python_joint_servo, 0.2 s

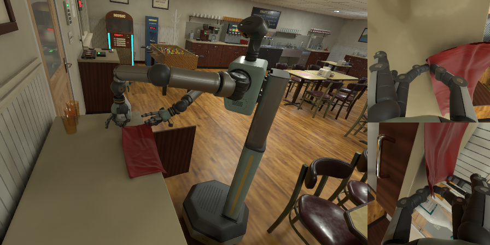R joints 56 7 -93 95 -2 -52 41, 527 255 950, 63 60 -50, -3 65 76, 0, tips 0 -2 144, 23 87 140, 0 15 146, -23 87 141. L joints 99 38 -115 61 -76 15 143, 641 379 967, 0 -1 -100, -87 -49 1, 0, tips 0 11 143, 23 -89 140, 0 -5 144, -23 -77 145. Torso joints 789. Camera -28 1111 1562, 31 -81 -49, -90 -41 11
right.servo_j([0.974, 0.114, -1.626, 1.663, -0.030, -0.900, 0.722])
right.gripper.move(0.000)
right.move_thumb(0.000, -0.002, 0.144)
right.move_index(0.023, 0.087, 0.140)
right.move_middle(0.000, 0.015, 0.146)
right.move_ring(-0.023, 0.087, 0.141)
left.servo_j([1.721, 0.662, -2.000, 1.071, -1.327, 0.270, 2.495])
left.gripper.move(0.000)
left.move_thumb(0.000, 0.011, 0.143)
left.move_index(0.023, -0.089, 0.140)
left.move_middle(0.000, -0.005, 0.144)
left.move_ring(-0.023, -0.077, 0.145)
torso.move(0.789)

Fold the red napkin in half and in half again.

right.servo_j([1.038, 0.122, -1.692, 1.687, 0.025, -0.897, 0.638])
right.move_thumb(0.000, 0.017, 0.132)
right.move_index(0.023, 0.084, 0.142)
right.move_middle(0.000, -0.017, 0.128)
right.move_ring(-0.023, 0.085, 0.142)
left.servo_j([1.752, 0.656, -2.024, 1.077, -1.334, 0.294, 2.448])
left.move_thumb(0.000, -0.012, 0.130)
left.move_middle(0.000, 0.028, 0.120)
left.move_ring(-0.023, -0.078, 0.145)
